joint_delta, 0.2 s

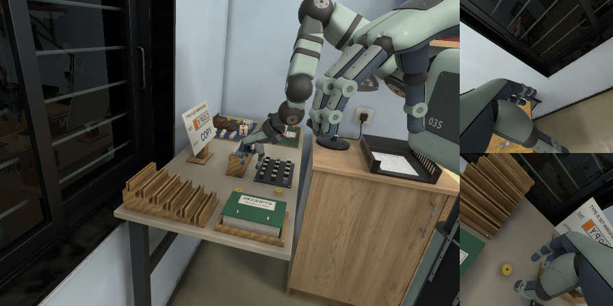R joints 124 27 24 124 54 29 33, 451 -293 941, 0 0 -100, 78 -62 -1, 23, tips 13 14 105, 13 62 106, 5 36 62, -8 34 55. L joints 155 45 55 108 70 -14 -30, 492 242 1245, 0 0 -100, -100 0 0, 81, tips 13 10 103, 18 -89 104, 3 -89 105, -11 -90 102. Torso joints 805. Base. Camera 661 472 1315, -17 -90 -40, -99 15 8

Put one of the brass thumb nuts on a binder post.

R517553370483224562146498t500502500i500501500m500500500r500500501 L498502499501498502499500 T501 B500500500
